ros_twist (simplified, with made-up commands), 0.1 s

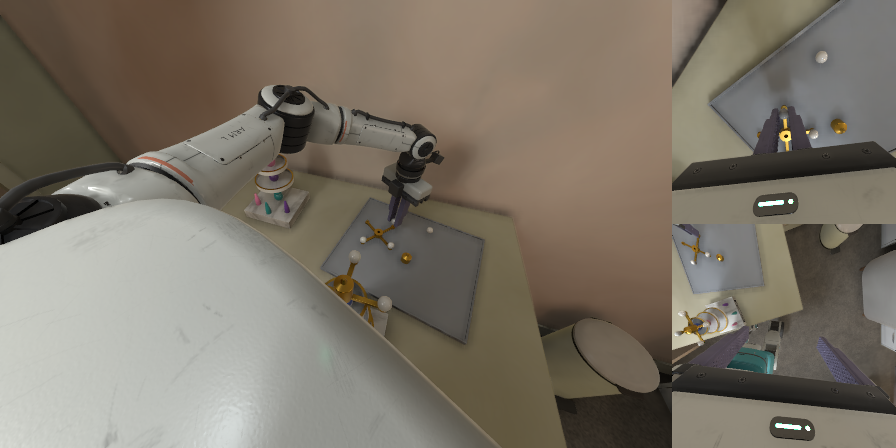R 325 -181 474, 0 0 -100, 0 -100 0, 128. L 588 255 48, 0 0 -100, -19 -98 0, 17. Base. Head 45 49. Camera 126 55 563, 47 46 -75, 70 -71 0

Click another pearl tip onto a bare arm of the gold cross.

right_twist: {linear: {x: 0.000, y: 0.000, z: 0.000}, angular: {x: 0.00, y: 0.00, z: 0.00}}
right_gripper: {position: 0.128}
left_twist: {linear: {x: -0.002, y: 0.003, z: -0.030}, angular: {x: 0.00, y: 0.00, z: 0.00}}
left_gripper: {position: 0.000}
cmd_vel: {linear: {x: 0.000, y: 0.000}, angular: {z: 0.00}}
head: {pan: 0.00, tilt: 0.00}
